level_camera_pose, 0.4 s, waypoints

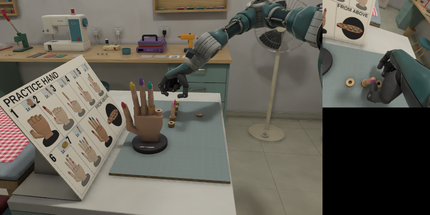R 31 371 891, -11 97 -20, -87 0 49, 22, tips 17 21 106, 17 73 107, 6 43 74, -10 40 66, -21 39 59. Base. Camera 1290, -1 42 91, 100 3 0
R508593473489597480413500549022t500500500i500500500m500500500r500500500l500500500 B500500500

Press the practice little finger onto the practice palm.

R508600473489597480413500549014t500505500i500495500m500500499
